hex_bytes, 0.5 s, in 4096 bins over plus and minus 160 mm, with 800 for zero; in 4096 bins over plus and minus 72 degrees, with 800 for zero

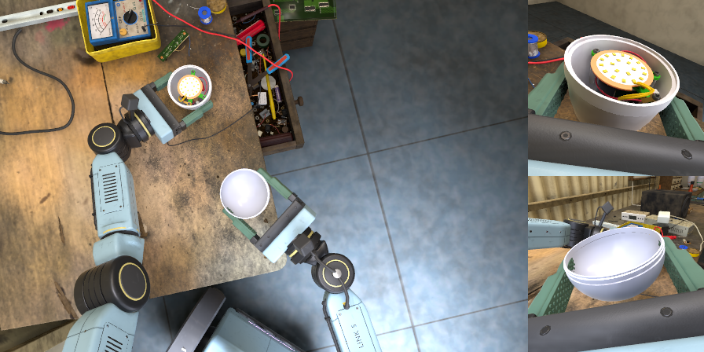R -42 819 57, -74 0 68, 66 -23 72, 84. L -160 933 287, 78 17 61, 62 -1 -79, 84. Camera 1010, -1 99 11, 100 1 0

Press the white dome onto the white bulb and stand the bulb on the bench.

8027FE8028097F6D4952893F8BE7B17E47FD803537
